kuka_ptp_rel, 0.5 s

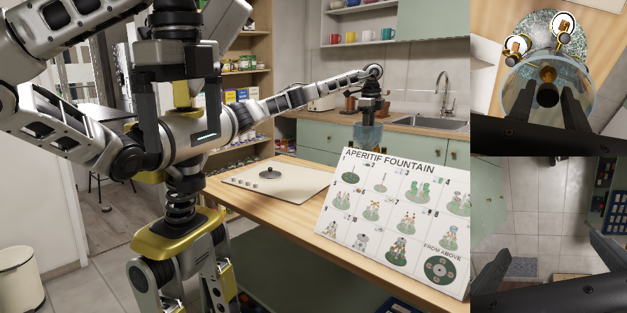R joints 159 54 -120 98 -49 113 -138, 330 -289 462, 0 0 -100, 0 100 0, 110. L joints 125 81 -107 59 -94 108 149, 353 639 285, 0 0 -100, 13 99 0, 36. Torso joints 481. Base. Camera 641 -598 555, -57 77 -29, 81 58 -5

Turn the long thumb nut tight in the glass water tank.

R: PTP_REL {A1 0.03, A2 -0.02, A3 0.03, A4 0.04, A5 0.04, A6 0.00, A7 0.07}
L: PTP_REL {A1 -0.68, A2 0.24, A3 0.98, A4 0.29, A5 -0.31, A6 0.12, A7 12.70}
L: GRIP(16.9)
